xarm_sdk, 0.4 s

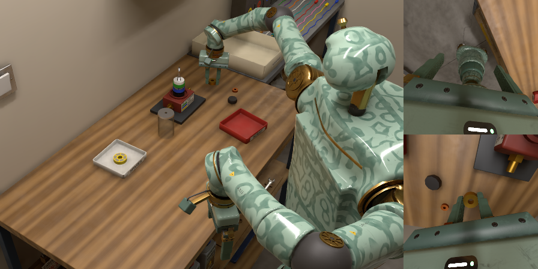R 197 -754 66, 1 1 -100, 95 -31 1, 29. L 399 101 237, 0 0 -100, 0 -100 0, 110. Base. Camera 628 762 1118, -20 -74 -64, -97 22 4
right.set_servo_cartesian([196.5, -753.5, 66.3, 179.5, -0.7, 72.2])
right.set_gripper_position(224)
left.set_servo_cartesian([399.0, 101.0, 236.7, 180.0, 0.1, 0.0])
left.set_gripper_position(850)
base.move(0.0, 0.0, 0.0)

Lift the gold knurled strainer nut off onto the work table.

right.set_servo_cartesian([180.1, -761.0, 12.9, 179.8, -0.6, 64.9])
right.set_gripper_position(131)
left.set_servo_cartesian([399.2, 101.1, 236.6, 180.0, 0.1, 0.0])
